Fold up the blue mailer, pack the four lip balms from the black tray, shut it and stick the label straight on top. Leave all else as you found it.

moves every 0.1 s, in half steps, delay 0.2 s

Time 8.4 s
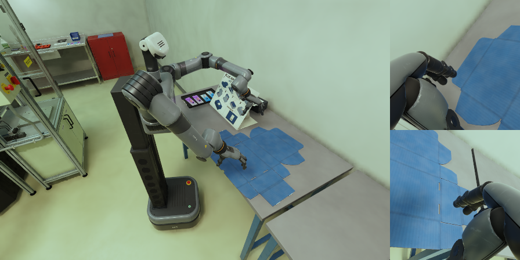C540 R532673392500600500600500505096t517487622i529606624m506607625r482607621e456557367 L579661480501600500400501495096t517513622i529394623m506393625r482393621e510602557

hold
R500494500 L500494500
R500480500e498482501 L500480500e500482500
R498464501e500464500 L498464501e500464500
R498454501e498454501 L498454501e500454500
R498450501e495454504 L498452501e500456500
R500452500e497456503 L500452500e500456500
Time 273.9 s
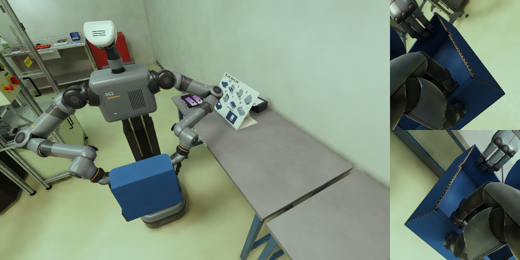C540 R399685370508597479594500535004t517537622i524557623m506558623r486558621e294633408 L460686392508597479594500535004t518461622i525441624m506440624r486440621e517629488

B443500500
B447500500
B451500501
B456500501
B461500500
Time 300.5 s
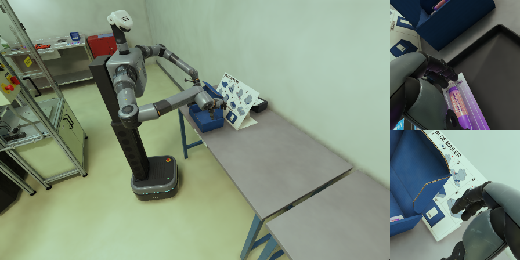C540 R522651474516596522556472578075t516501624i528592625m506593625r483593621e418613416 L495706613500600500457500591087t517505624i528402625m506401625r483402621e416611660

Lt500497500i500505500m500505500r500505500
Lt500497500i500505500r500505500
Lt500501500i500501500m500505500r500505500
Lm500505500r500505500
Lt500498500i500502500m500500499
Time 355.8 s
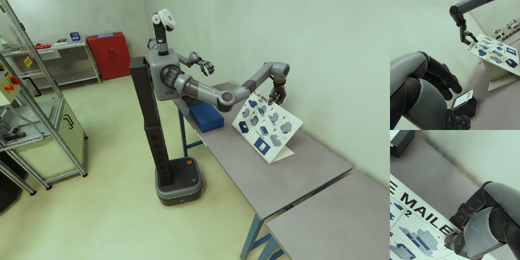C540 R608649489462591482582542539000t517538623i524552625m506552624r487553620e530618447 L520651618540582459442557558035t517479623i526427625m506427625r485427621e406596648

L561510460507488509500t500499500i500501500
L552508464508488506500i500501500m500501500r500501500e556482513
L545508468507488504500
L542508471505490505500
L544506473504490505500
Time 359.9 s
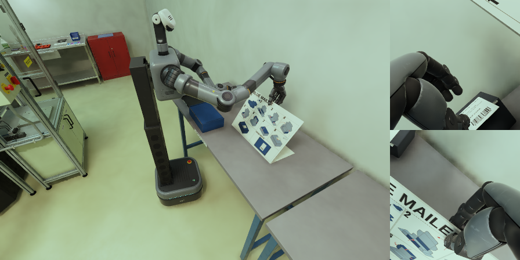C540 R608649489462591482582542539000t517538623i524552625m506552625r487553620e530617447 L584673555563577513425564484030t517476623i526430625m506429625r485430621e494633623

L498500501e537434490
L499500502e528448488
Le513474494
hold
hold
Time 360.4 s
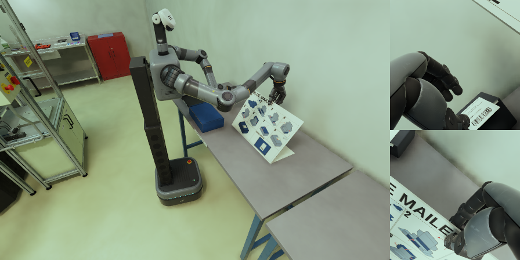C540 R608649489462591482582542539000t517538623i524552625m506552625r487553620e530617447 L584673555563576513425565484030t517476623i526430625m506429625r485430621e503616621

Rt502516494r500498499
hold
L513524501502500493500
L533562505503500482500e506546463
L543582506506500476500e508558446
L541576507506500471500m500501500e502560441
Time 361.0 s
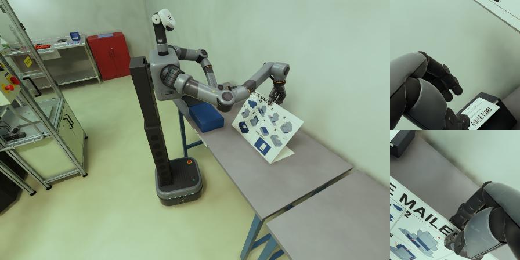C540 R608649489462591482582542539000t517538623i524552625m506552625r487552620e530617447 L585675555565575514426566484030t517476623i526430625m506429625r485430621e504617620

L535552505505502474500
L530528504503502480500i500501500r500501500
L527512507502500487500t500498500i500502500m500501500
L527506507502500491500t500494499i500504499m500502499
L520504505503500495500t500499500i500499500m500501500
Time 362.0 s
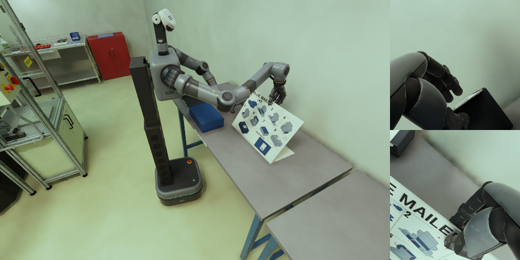C540 R608649489462591482582542539000t517538623i524552625m506552625r487552620e530617447 L601692558582554518447584489027t517475623i525431624m506431625r485431621e504633602

Li500504500m500505500r500505500
Lt500497500i500505500m500505500r500505500
Lt500497500m500505500r500505500
Li500505500m500506500r500505500
Lt500497500i500505500m500506500r500505500
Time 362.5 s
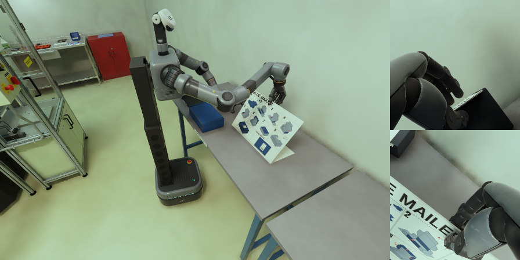C540 R608649489462591482582542539000t517538623i524552625m506552625r487552620e530617447 L601692558582554518447584489017t517471623i525436625m506437625r486437621e504633602

Lt500497500i500505500m500506500r500505500
Lt500496500i500505500m500506500r500505500
Li500505500r500505500
Lt500496500i500505500m500501499
Lt500497499i500502499m500503498r500506500
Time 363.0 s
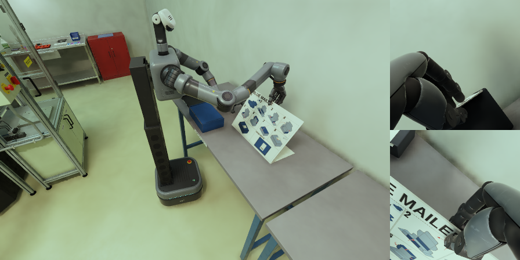C540 R608649489462591482582542539000t517538623i524552625m506552625r487552620e530617447 L601692558582554518447584489006t517467623i524444625m506446625r487445621e504633602

Lt501492498i500504498m500505498
Lt501486495i500506496m500506497
Lt501485495i499507497m500506497r500504498
Lm500508497r500505498
L500504500498500501500i499507498
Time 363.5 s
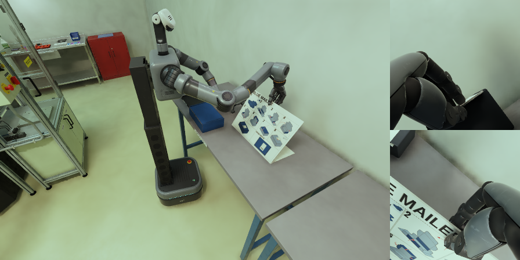C540 R608649489462591482582542539000t517538623i524552625m506552625r487552620e530617447 L601692558582554518447584489001t517464623i524448624m506446625r487450622e504633602

hold
hold
L498500501
L496488501
L494480500
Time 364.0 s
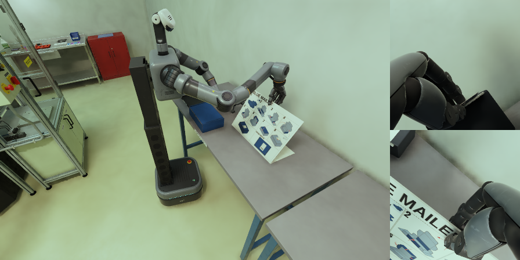C540 R608649488462591482582542539000t517538623i524552625m506552625r487552620e530617447 L601691558583554518447584489000t517463623i524448624m506447626r487451622e504633602

L491474498
L489464497e507474519
L489456497e508468521
L491448498e505468526
L491442498e504466528
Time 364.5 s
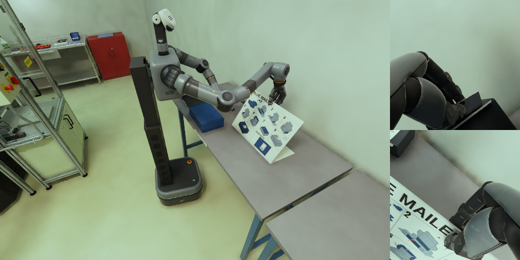C540 R608649489462591482582542539000t517538623i524552625m506552625r487552620e530617447 L600685558582554517447584489000t517461622i524448624m506449625r488455620e505628606

L489430499e502460530
L487414498e501452533
L489432497
L496468499
L500494500
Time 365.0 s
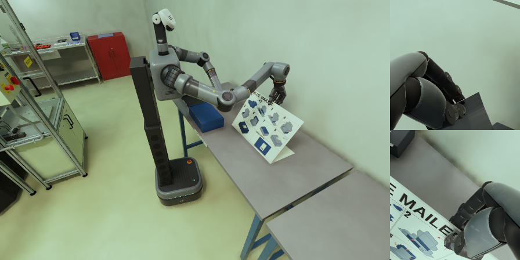C540 R608649489462591482582542539000t517538623i524552625m506552625r487552620e530617447 L597667557582555517447584489000t517461622i524448624m506449625r488455620e506618614

hold
Lt502490497i499508497
hold
hold
L496500501
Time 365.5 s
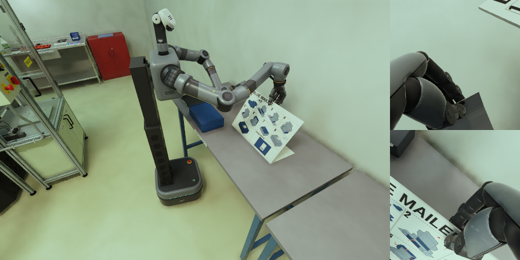C540 R608649489462591482582542539000t517538623i524552625m506552625r487552620e530617447 L597663557582554517447584489000t517461622i524448624m506449625r488455620e506616616

hold
hold
R499498502 L497498505
R494498514 L485498533499500502500
R485498529 L470496563500500506500e474474555
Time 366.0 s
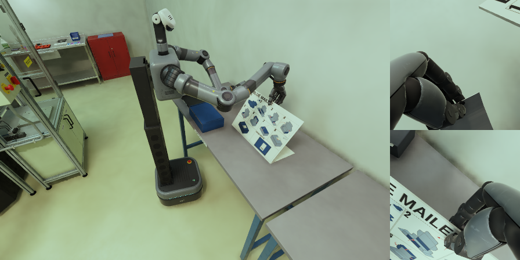C540 R608649489462591482582542539000t517538623i524552625m506552625r487552620e530617447 L596663557582554517447584489000t517461623i524448624m506449625r488455620e506616616

R474498549 L464494579500500506500e465466566
R468496563 L465494581498500507500e460468563
R467498568 L464496579498500507500e455470561
R469498565 L466496576498500507500e453470555
R469498565 L466498576498500507500e450466552
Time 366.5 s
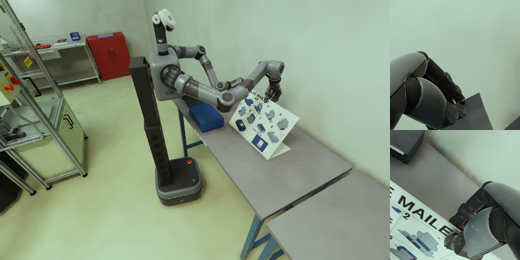C540 R604649498462591482582542539000t517538623i524552625m506552625r487553620e530619448 L589663573579559517443581488000t517461623i524448624m506449625r488455620e499610629

R469498567 L466496576500500506500e450466545
R467498568 L464496579500498506500e447466542
R467498566 L466496578498498507500
R467498566 L466496576498500507500
R469500565 L465496574498500507500
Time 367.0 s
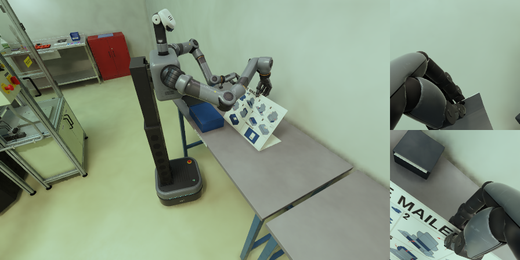C540 R595649517462591482582542539000t517538623i524552625m506552625r487553620e532622455 L579662594575564516438577487000t517461623i524448624m506449625r488455620e485600643

R469498565 L466496576498500507500e437470526
R469496565 L464496579500500506500e438466522
R467498568 L464496579500500506500e437468518
R467498568 L466496576498500507500e437472514
R469498565 L466496576498500507500e440476509
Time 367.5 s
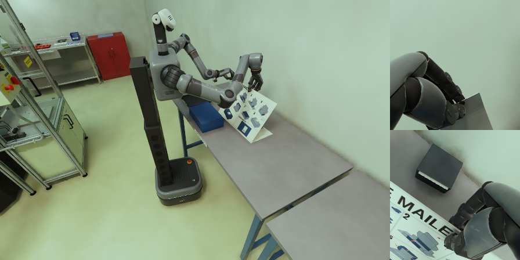C540 R586649535462591482582542539000t517538623i524552625m506552625r487553620e533623464 L570661616571569515433573486000t517461623i524448624m506449625r488455620e467592652

R469498565 L466494576498500507500e438476507
R469498565 L466496576498500507500e441478504
R468500563 L466496572499498504500e451482502
R469500561 L480496545499498502500
R472498556 L494498514499500502500
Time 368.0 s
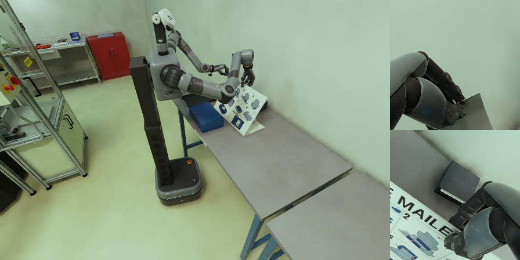C540 R578649553462591482582542539000t517538623i524552625m506552625r487553620e534623476 L561660637567573514428568485000t517461623i524448624m506449625r488455620e450585655

R479498543
R486498531 L501500498
R492500515
hold
R498498501
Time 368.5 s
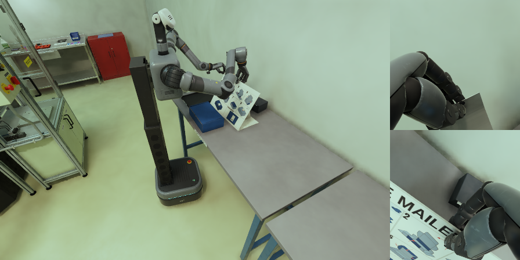C540 R571649567462591481582542539000t517538623i524552625m506552625r487553620e534622487 L558660643565574514427567484000t517461623i524448624m506449625r488455620e446583655

hold
hold
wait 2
L502498499
hold
hold
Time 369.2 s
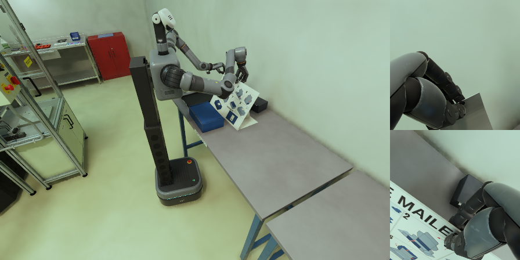C540 R571649568462591482582542539000t517538623i524552625m506552625r487553620e534622487 L558660643565574514427567484000t517461623i524448624m506449625r488455620e446583655

hold
Rt501508498i500494498m500498500r500499499
Rt501500500i500499500m500499500r500499500
Rt500499500i500501500m500501500r500501500
Rt500499500i500502500m500502500r500502500
Rt500499499i500502499m500503499r500503500
Rt500498499i500503499m500503499r500503500
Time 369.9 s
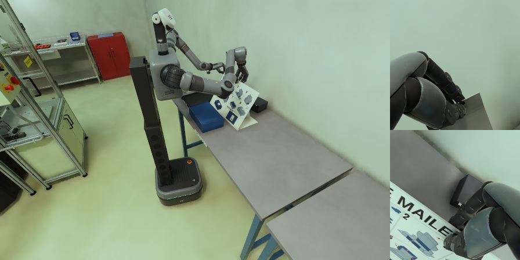C540 R571649568462591482582542539001t517536624i524553625m506553625r487553620e534622487 L558660643565574514427567484000t517461623i524448624m506449625r488455620e446583655

Rt500492500i501512500m500509500r499509501
Rt500494500i501513499
Rm500506500
Ri500502500
R502494501t500498501i500500501m500503500r500503500
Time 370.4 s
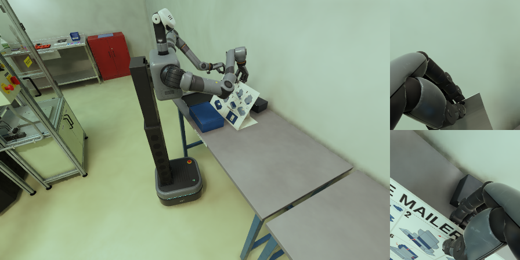C540 R571649568462591482582542539016t517530623i525563625m506562625r486562621e534622487 L558660643565574514427567484000t517461623i524448624m506449625r488455620e446583655

R507482504i500499501
R512470505t500498500i500501500m500503500r500503500
R514464506t500499500
R519456509
R524446510
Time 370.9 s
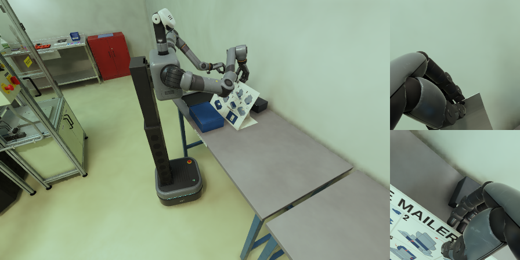C540 R572645569462591482582542539023t517527624i525567625m506566625r486566621e534619489 L558660643565574514427567484000t517461623i524448624m506449625r488455620e446583655

R519452509
R509476504
hold
hold
Lt501491497m500505497
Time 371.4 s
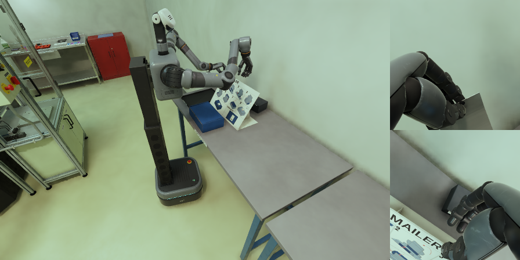C540 R577634571462591482582542539024t517527624i525567625m506567625r486567621e536611494 L558660643565574514427567484000t517461623i524448624m506449625r488455620e446583655

R500500500
B497500500
B489500500
B477500500
B465500499
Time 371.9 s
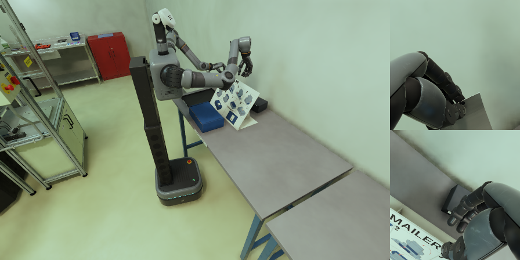C540 R577634571462591482582542539024t517527624i525567625m506567625r486567621e535611494 L558660643565575514427567484000t517461623i524448624m506449625r488455620e446583655

B455500498
B447500498
B441500499
B438500499
B437500499
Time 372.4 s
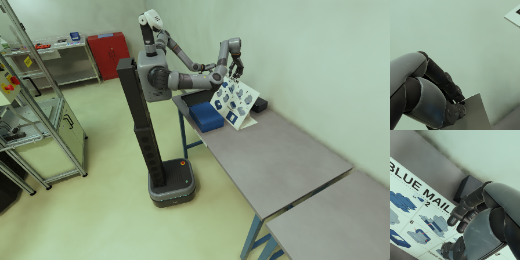C540 R557634567462591482582542539024t517527624i525567625m506567625r486567621e515611490 L538660639565574514427567484000t517461623i524448624m506449625r488455620e426583651

B438500499
B442500500
B448500500
B457500500
B467500500
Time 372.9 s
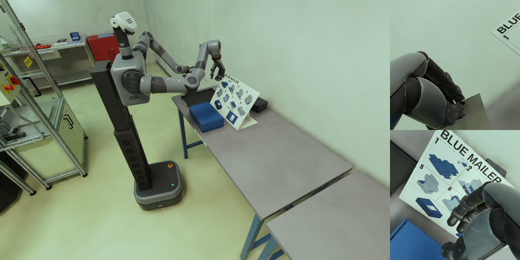C540 R523634559462591482582542539024t517527624i525567625m506567625r486567621e482611482 L504660631565574514427567484000t517461623i524448624m506449625r488455620e393583644

B478500500
B490500500
L506504500
hold
hold
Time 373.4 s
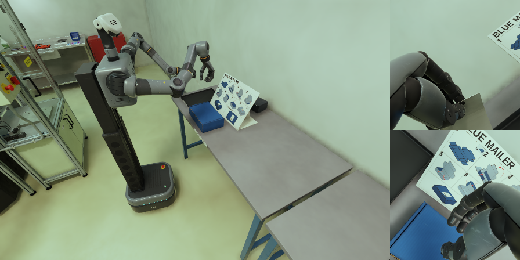C540 R507633556462591482582542539024t517527624i525567625m506567625r486567621e466611479 L488659628566574514428567484000t517461623i524448624m506449625r488455620e377583640

hold
hold
hold
hold
hold
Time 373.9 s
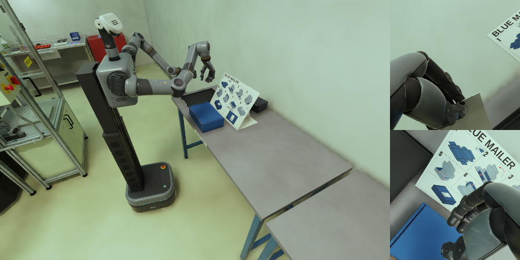C540 R508634556462591482582542539024t517527624i525567625m506567625r486567621e466611479 L489660628565574514427567484000t517461623i524448624m506449625r488455620e377583640

hold
R507512473507488496500 L504502462500502494500
R512522449516474489500 L509504423499502490500
R519528434520470488500 L513504407499502488500
R521528434518470489500 L515502406501502487500
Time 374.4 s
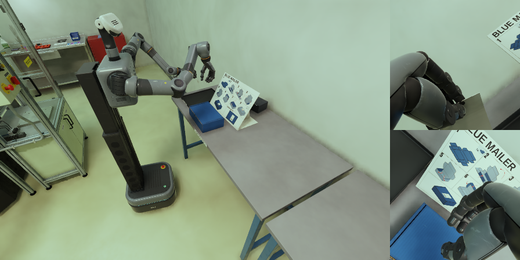C540 R508635555464592482581540543024t517527624i525567625m506567625r486567621e467613476 L489660626567573513428568484000t517461623i524448624m506449625r488455620e378584640

R519530436518470491500 L514504409501502487500e559528494
R517530441518470491500 L511508414499502488500e562530491
R517528443518472489500 L511506414501504487500e561538487
R517528441518472489500 L510506412501504487500e559542481
R517530437518470489500 L512504409499502488500e564544476
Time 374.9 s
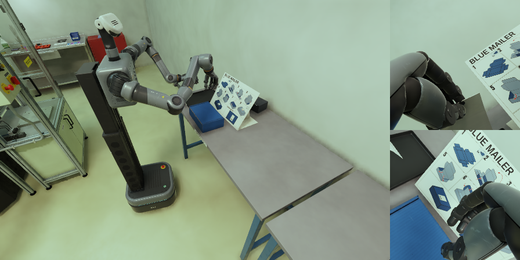C540 R514643537479597491568521570024t517527624i525567625m506567625r486567621e463625453 L493661600575565511436576485000t517461623i524448624m506449625r488455620e393592639

R517530437518470491500 L512506409499502488500e559550473
R518530439518470491500 L512506411501504487500e557552467
R518530439518472489500 L513506413501504487500e557550461
R518530439518472489500 L511506414499502488500e558548454
R518530439516470489500 L510504412499502488500e554548449
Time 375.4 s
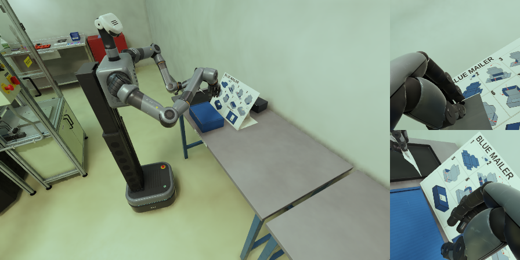C540 R519651521491600503546501589024t517527624i525567625m506567625r486567621e455633437 L496662575582556509445583487000t517461623i524448624m506449625r488455620e409605632

R518530439516470489500 L512504409501504487500e549548447
R519532436518470489500 L512506411501504487500e546548441
R518532439518470489500 L513506413499504488500e541546439
R516528446516472489500 L513504413499504488500e537544433
R509516466511482495500 L510504412499502488500e532542431
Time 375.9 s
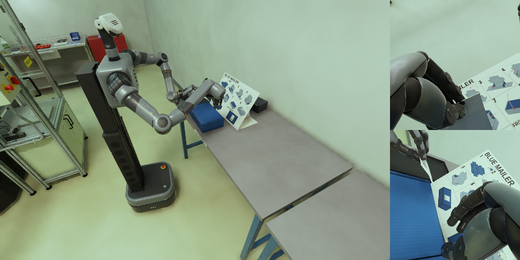C540 R525660504499598518519482597024t517527624i525567625m506567625r486567621e448637428 L500664551589546507455589488000t517461623i524448624m506449625r488455620e424619618

R503504489 L510504418499502488500e528534432
L505502451
L500500485499502498500
hold
hold
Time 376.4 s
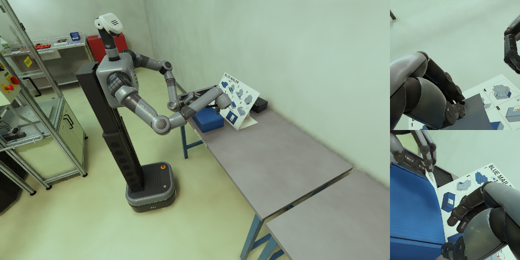C540 R527663497501596527504473596024t517527624i525567625m506567625r486567621e448637427 L503664529593536504464593487000t517461623i524448624m506449625r488455620e432628601

hold
hold
R501502498
R501502498
hold
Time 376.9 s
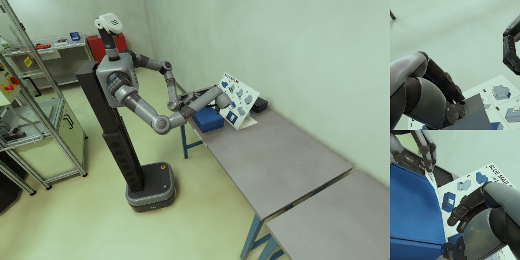C540 R527663497501596526504474596024t517527624i525567625m506567625r486567621e448637428 L502664529593536504464593487000t517461623i524448624m506449625r488455620e432628601

hold
R501514539487496499500 L498530499503500495500
R500528575479490500500 L495558497506500490500
R503524568484492501500 L496560501
R501514539489496499500 L497550503
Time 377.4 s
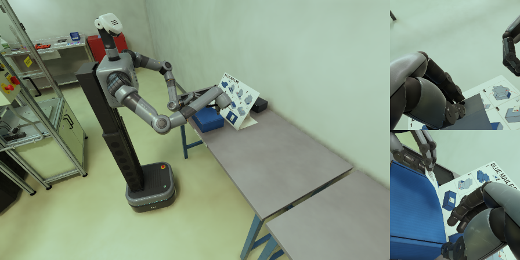C540 R527665499501597523503477597024t517527624i525567625m506567625r486567621e449637430 L502667529594535504466593488000t517461623i524448624m506449625r488455620e431630600

R496508522493498498500 L493540498497500505500e496516487
R493506519496498499500 L490534493494500510500
R493508525494496500500 L490530493494500514500
R495510533492494500500 L491528496494500516500
R496508524 L494518502
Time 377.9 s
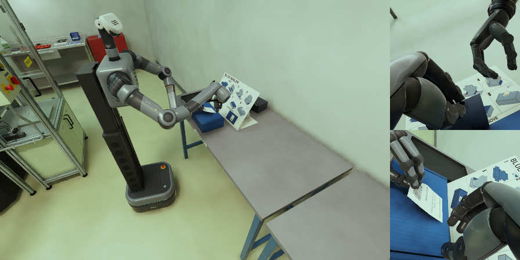C540 R527669511500599512499488599024t517527624i525567625m506567625r486567621e454636438 L501680529594535504466593488000t517461623i524448624m506449625r488455620e429637595

L499506502499500502500
hold
R499500496
R497504505
R486518533496500499500 L499500498
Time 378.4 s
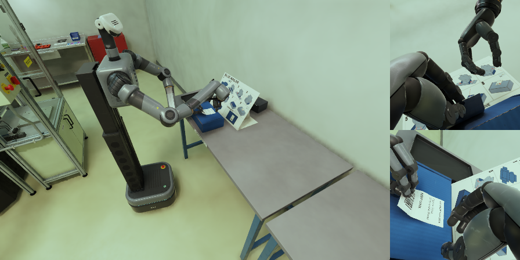C540 R526671515499600509496491600024t517527624i525567625m506567625r486567621e456635441 L499685528591542503459590485000t517461623i524448624m506449625r488455620e428639595

R474532561491500498500 L498500499500502500500i499508496
R467538574491500498500 L498500499500504500500
R466540570491500498500
R472540556494500500500 L498498499500502500500
R481540535496500499500
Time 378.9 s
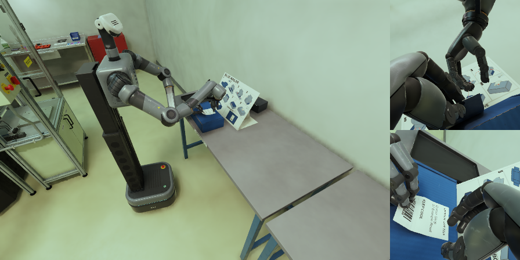C540 R522677526500600504496496600024t517527624i525567625m506567625r486567621e455638446 L499685528591542502459590486000t517461623i524448624m506449625r488455620e428638595

R488536516
R495530504
R498524501
R499520498
hold
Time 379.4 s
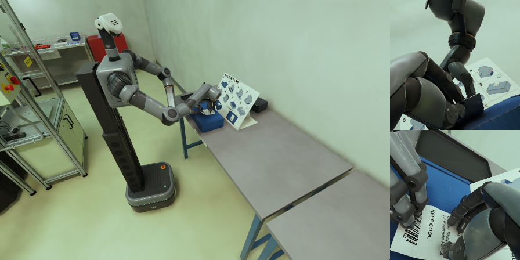C540 R517687535500600500496500600024t517527624i525567625m506567625r486567621e454641452 L499684528591542501459590486000t517461623i524448624m506449625r488455620e428638596

R499518498
hold
hold
Rt501500500 Lt501496499i500504499m500502499
Lt501500500i500500501m500501500
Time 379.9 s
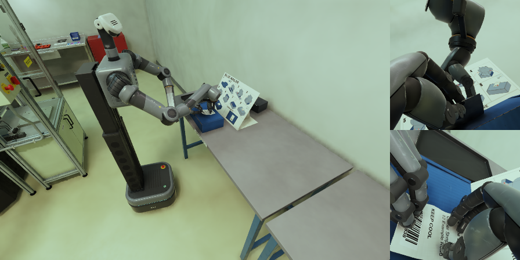C540 R517688535501600500496500600024t516526624i525567624m506567624r486567621e454641453 L499684528591542501459590486000t517461623i524448624m506449625r488455620e428638596

Lt500501500i500499500m500499500r500499500
Ri500499500 Lt500502500i500498500m500498500r500498500
Li500497499m500497499r500497500
Lt500502500i500497500m500497500r500496500
Rm500501501 Lt500507500i501492500m500489500r499492500
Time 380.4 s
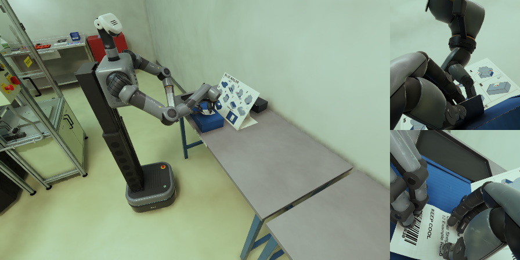C540 R517688535501600500496500600024t516526623i525567624m506567624r486567621e454641453 L499684528591542501459590486000t517463623i524447624m506448625r488454620e428638596

Lt500509500r499488501
Lt501509500i501494501m500493500r499491500
Rt502501500 Lt501506500r499491501
Rt502501501i500500501 Li500498500
L502500499
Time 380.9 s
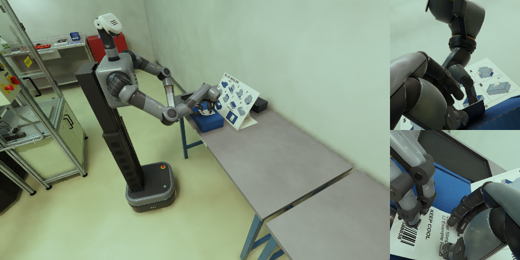C540 R517688535501600500496500600024t516526623i525567624m506566624r486567621e454641453 L499684528591542501459590486018t517473623i525439624m506437625r486442620e428638596

Rm500502501 L499498498
Rm500502501 L495496497t500499500
Rt502501500i500501500 L491496496t500497500
L488496493
L483496492t501496500
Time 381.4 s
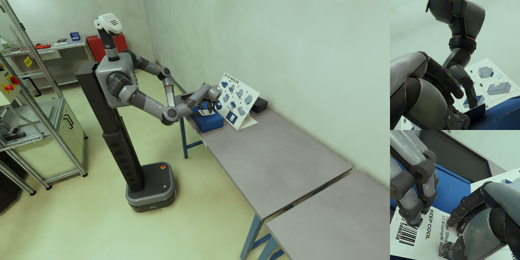C540 R517688535501600500496500600024t517526624i525566625m506567625r486567621e454641453 L498684528591542501459590486023t517477624i525437624m506437625r486437621e428638596

L478496490t502496499
Ri500502500 L476498488t502496499
Rt498502499m500503501 L476498488t502496499
L480498489e501498498
R503518495t496501499i500502500 L488500493t503496499
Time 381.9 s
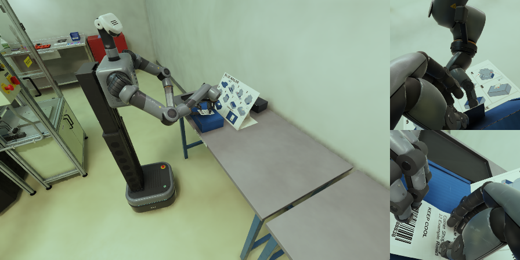C540 R517688535500600500496500600023t520526624i525566625m506566624r486567621e454641452 L495683526591541502459590486021t516474624i525437624m506437625r486437621e427639596

Rt496500499 Lt501498500
Rt497499500
Rm500503502 Lt499499500
Rt500501500i500501500m500501500 Lt499499500
Rt501506499i500497500m500499500 L504502501
